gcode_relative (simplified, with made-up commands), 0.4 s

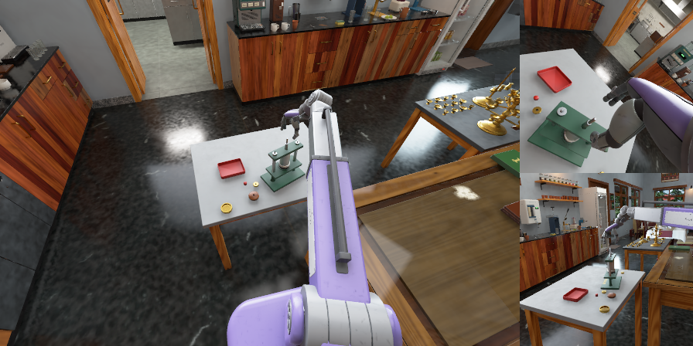R 762 -137 312, -1 5 -100, 93 36 1, 63, tips 15 8 122, 23 86 123, 6 87 123, -8 31 78, -18 32 70. Base. Head -12 49. Camera 33 154 920, 64 -14 -75, -21 -98 0

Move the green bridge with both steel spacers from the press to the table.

G91 G1 X-1.3 Y1.1 Z-10.9 A-2.2 B0.0 C0.4 S62.9
